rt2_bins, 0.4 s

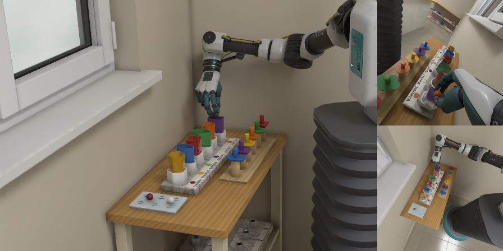R 372 -540 129, -12 6 -99, 46 89 0, 14, tips 15 33 124, 24 61 125, 6 62 124, -10 41 59, -22 41 53. Base. Camera 576 1447 809, -5 -94 -34, -100 7 -5

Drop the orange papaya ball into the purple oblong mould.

0 128 128 128 128 128 128 254 128 128 128 128 128 128 128 128 128 128 128 128 128 128 128 128 128 128
